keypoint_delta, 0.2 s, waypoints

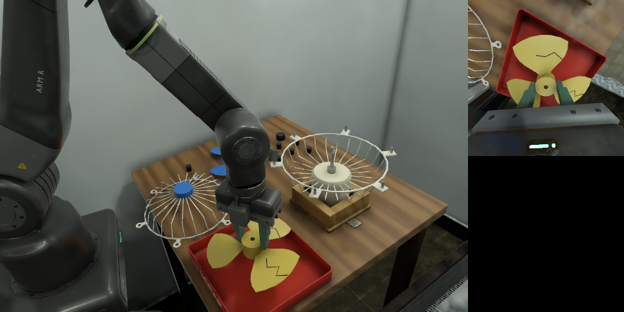R -17 476 427, -1 100 0, 88 1 -48, 41. Camera 571, -6 55 83, 99 11 0

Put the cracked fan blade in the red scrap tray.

R499508500510500495493500504
